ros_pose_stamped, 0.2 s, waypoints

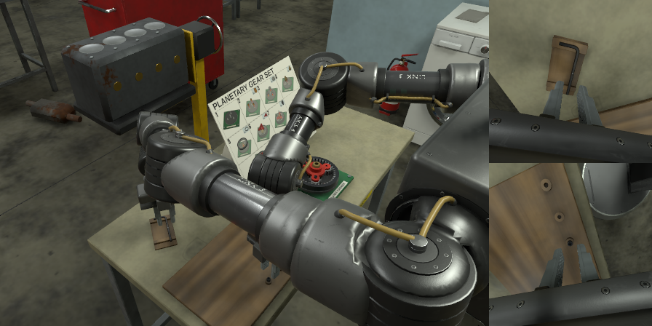R 355 106 67, 0 -1 -100, -100 5 0, 23. L 655 182 66, 0 0 -100, -47 -88 0, 23. Base. Camera 45 527 821, 53 -56 -64, -72 -69 1
right_pose: {position: {x: 0.3552, y: 0.1065, z: 0.0671}, orientation: {x: 0.691, y: -0.723, z: 0.001, w: 0.004}}
right_gripper: {position: 0.0227}
left_pose: {position: {x: 0.6550, y: 0.1815, z: 0.0659}, orientation: {x: -0.971, y: 0.240, z: -0.001, w: 0.000}}
left_gripper: {position: 0.0229}
base: {forward: 0.0000, left: 0.0000, turn_left: 0.000}

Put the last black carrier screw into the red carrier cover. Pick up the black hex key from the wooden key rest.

right_pose: {position: {x: 0.3561, y: 0.1057, z: 0.0670}, orientation: {x: 0.687, y: -0.727, z: 0.000, w: 0.002}}
left_pose: {position: {x: 0.6550, y: 0.1811, z: 0.0671}, orientation: {x: -0.971, y: 0.240, z: -0.003, w: 0.000}}
base: {forward: -0.0002, left: 0.0000, turn_left: 0.000}
